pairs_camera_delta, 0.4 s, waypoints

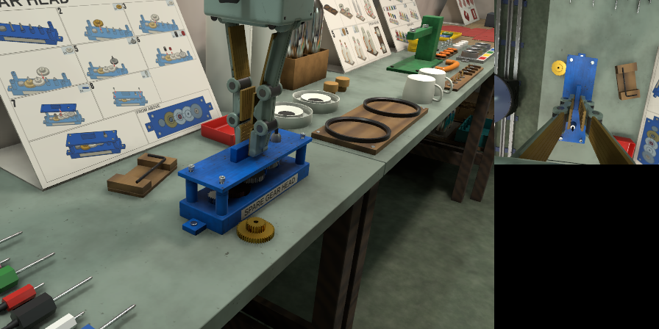R 7 -40 645, -4 90 42, -81 -28 52, 11. Base. Camera 331, 4 -91 -42

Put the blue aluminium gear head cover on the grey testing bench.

position x=+0 y=-5 z=-2 rotation rx=+0.0 ry=+0.0 rz=+0.1 grip=-11 | base forward=+0 left=+0 turn_left=+0.0
